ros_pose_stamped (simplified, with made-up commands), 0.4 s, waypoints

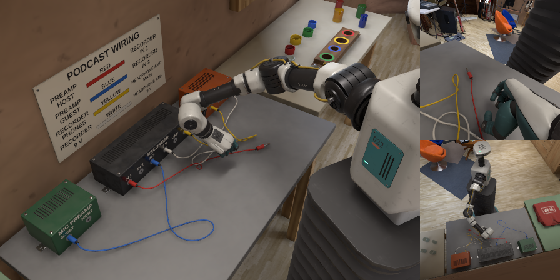R 142 -568 71, -22 -34 -91, -67 73 -11, 12, tips 17 28 107, 17 66 107, 7 43 75, -10 40 66, -21 39 59. Base. Camera 666 394 1106, -32 -66 -67, -90 44 0
pose: {position: {x: 0.1425, y: -0.5677, z: 0.0715}, orientation: {x: 0.343, y: -0.916, z: 0.124, w: 0.169}}
gripper: {position: 0.0121}
thumb: {thumb_x: 0.0171, thumb_y: 0.0277, thumb_z: 0.1067}
index: {index_x: 0.0174, index_y: 0.0663, index_z: 0.1075}
middle: {middle_x: 0.0066, middle_y: 0.0432, middle_z: 0.0745}
ring: {ring_x: -0.0097, ring_y: 0.0400, ring_z: 0.0657}
little: {little_x: -0.0211, little_y: 0.0390, little_z: 0.0592}
base: {forward: 0.0000, left: 0.0000, turn_left: 0.000}

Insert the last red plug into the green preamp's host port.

pose: {position: {x: 0.0778, y: -0.5677, z: 0.0627}, orientation: {x: 0.158, y: -0.963, z: 0.041, w: 0.216}}
gripper: {position: 0.0122}
thumb: {thumb_x: 0.0169, thumb_y: 0.0276, thumb_z: 0.1067}
index: {index_x: 0.0178, index_y: 0.0671, index_z: 0.1072}
middle: {middle_x: 0.0066, middle_y: 0.0433, middle_z: 0.0747}
ring: {ring_x: -0.0098, ring_y: 0.0399, ring_z: 0.0656}
little: {little_x: -0.0208, little_y: 0.0390, little_z: 0.0592}
base: {forward: 0.0000, left: 0.0001, turn_left: 0.000}
